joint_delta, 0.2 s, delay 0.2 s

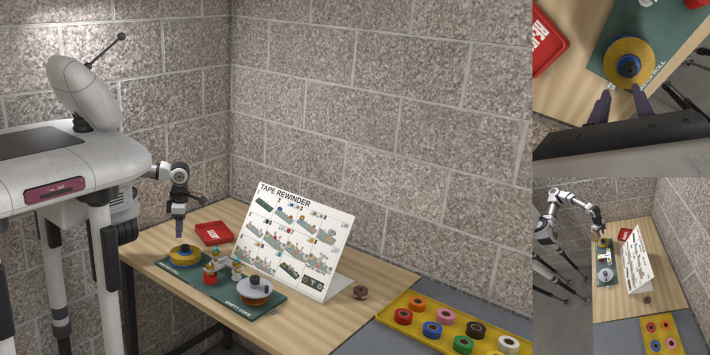R joints -88 102 88 130 80 86 2, 573 144 119, -2 2 -100, -69 -73 0, 38. Torso joints 642. Base. Camera -472 -1221 996, 69 63 -36, 68 -73 3

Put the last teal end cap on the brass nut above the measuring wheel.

R402477538472570516810500 T501
